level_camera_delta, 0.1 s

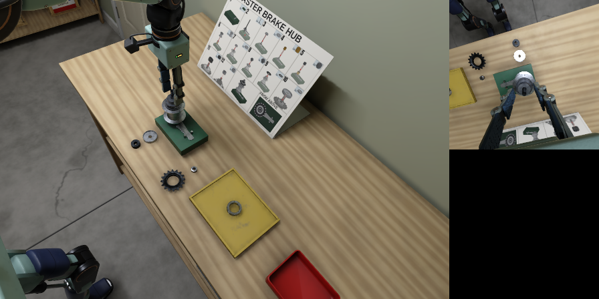R -99 564 549, -1 100 0, -62 0 79, 49. Base. Camera 1573, 7 84 54, 100 -8 0

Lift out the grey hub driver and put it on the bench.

R500512500501500500500
